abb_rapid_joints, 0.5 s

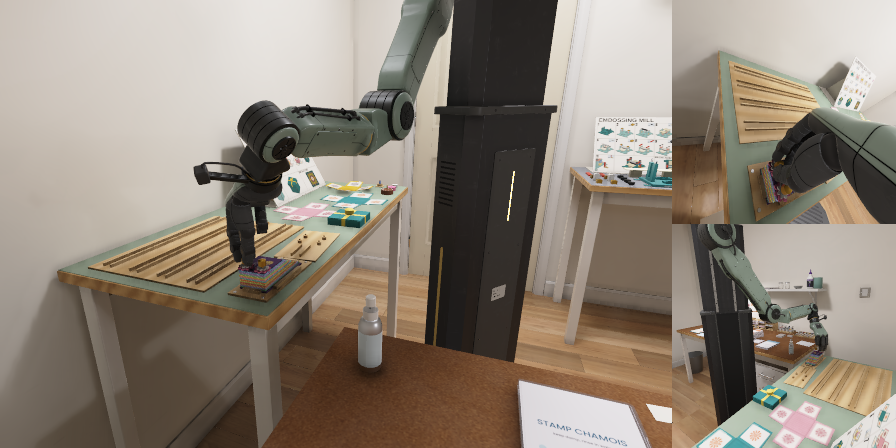R joints -114 30 64 -35 -109 111, -33 544 75, 0 2 -100, 100 -7 0, 3, tips 19 44 148, 32 67 150, 8 66 150, -14 52 67. Torso joints 735. Base. Camera -705 721 342, 84 -46 -30, -49 -87 -1
MoveAbsJ [-114.2,30.1,64.1,-34.7,-109.1,111.1], vmax, fine, tool0;
g_MoveTo 3.2;
Set_thumb [19.4,44.1,148.4];
Set_index [31.6,67.0,150.4];
Set_middle [7.8,66.0,149.5];
Set_ring [-13.6,52.1,67.2];
Set_torso [735.0];
Set_base [0.0,0.0,0.0];

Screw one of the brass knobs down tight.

MoveAbsJ [-113.9,31.4,61.8,-33.9,-109.9,112.7], vmax, fine, tool0;
g_MoveTo 0.0;
Set_thumb [20.5,46.2,148.4];
Set_index [30.6,65.1,150.5];
Set_middle [7.8,65.0,149.6];
Set_ring [-13.6,52.2,67.2];
Set_base [0.1,0.0,0.0];
